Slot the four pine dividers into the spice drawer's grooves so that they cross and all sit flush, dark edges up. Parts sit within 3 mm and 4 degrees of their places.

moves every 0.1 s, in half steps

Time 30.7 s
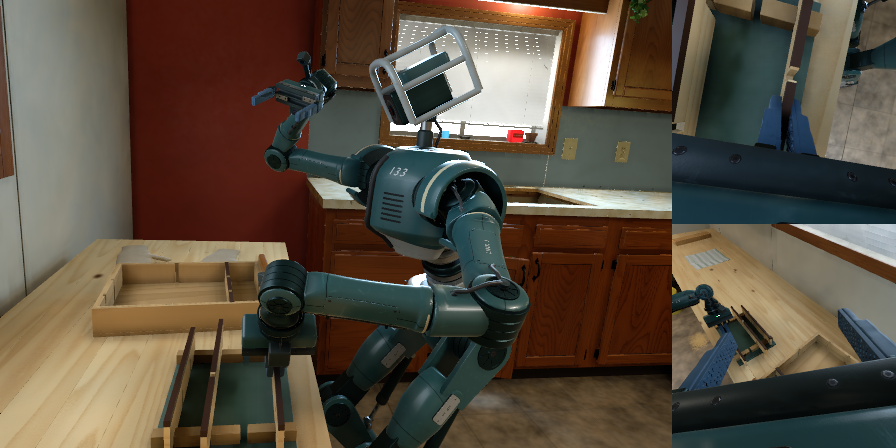C513 R463497532456533416410476537110e457530624 L482605434492587548599499517008e561563411

L500434500
L497416503500498500500
L492408509501494498500
L478426526501484498500
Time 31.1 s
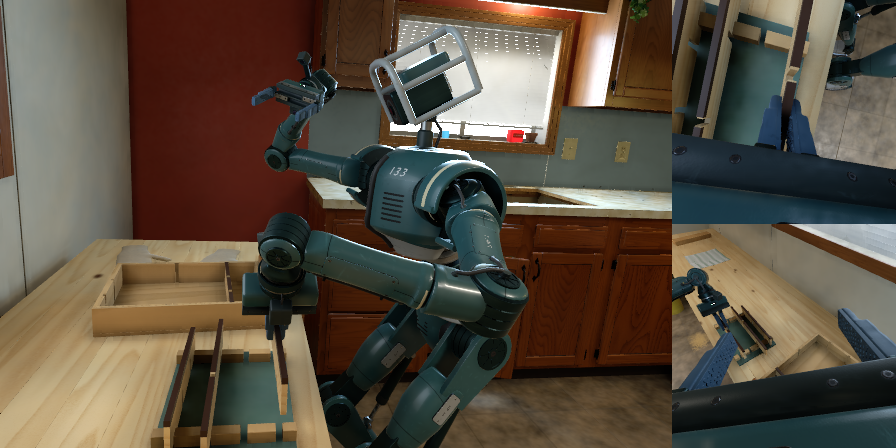C513 R463497532456533416410476537110e457530624 L480587435490587548598499521008e559558410

L457454550500468500500
L440480570500454500500
L431492580502448501500
L428498583502444501500
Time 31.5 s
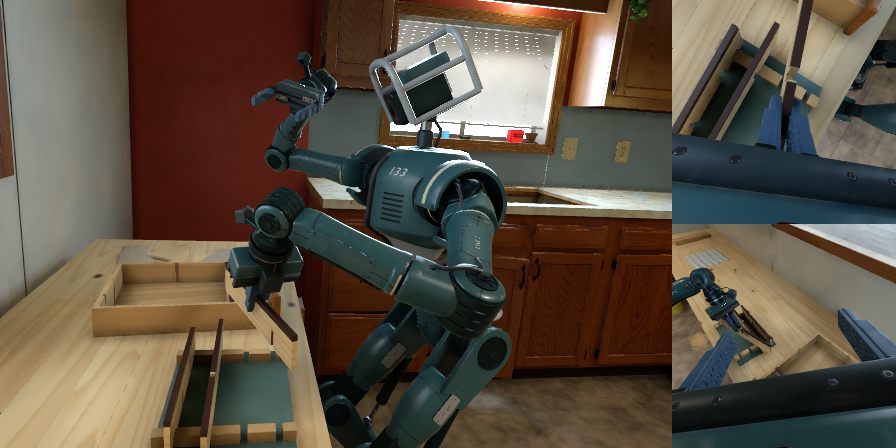C513 R463497532456533416410476537110e457530624 L468583450475587542585499552008e552560412

L427500582500442500500
L427500582500442500500
L427500582502442501500
L428500583502442501500
